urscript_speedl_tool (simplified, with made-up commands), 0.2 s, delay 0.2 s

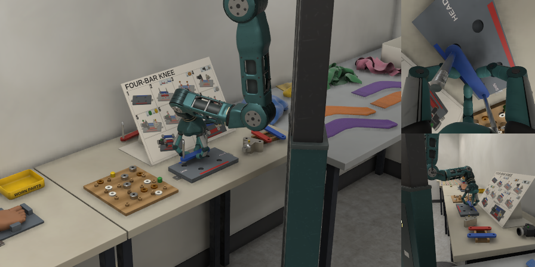R -31 1020 1992, 6 100 -3, -33 -1 -94, 30, tips 0 -24 135, 21 12 137, -19 11 135. Base. Camera 1052, 0 42 91, 100 1 0

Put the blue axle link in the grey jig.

speedl(in_tool([-0.001, -0.002, 0.027, 0.00, 0.00, 0.00]), a=5)
rq_move(228)
set_thumb([0.000, 0.000, 0.000])
set_index([0.000, 0.000, 0.000])
set_middle([0.000, 0.000, 0.000])
set_base([0.000, 0.000, 0.00])
